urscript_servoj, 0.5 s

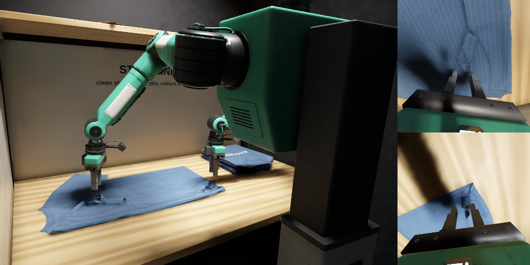R joints 66 25 -97 103 -116 77 0, 479 -40 84, 0 3 -100, -99 13 0, 32. L joints 99 -10 141 99 89 38 -18, 517 434 82, 2 2 -100, -92 38 -1, 32. Torso joints 767. Base. Camera -488 525 493, 87 -44 -21, -44 -90 4
servoj([1.1465, 0.4399, -1.6891, 1.8062, -2.0228, 1.3501, -0.0028]) # right
rq_move(181) # right
servoj([1.7341, -0.1679, 2.4647, 1.7359, 1.5492, 0.6708, -0.3141]) # left
rq_move(181) # left
set_torso([0.767])
set_base([0.000, 0.000, 0.0000])

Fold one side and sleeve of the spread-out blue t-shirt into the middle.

servoj([1.1471, 0.4265, -1.6865, 1.8011, -2.0235, 1.3843, 0.0682]) # right
rq_move(191) # right
servoj([1.7213, -0.1717, 2.4393, 1.7285, 1.5393, 0.7173, -0.3517]) # left
rq_move(188) # left
set_torso([0.766])
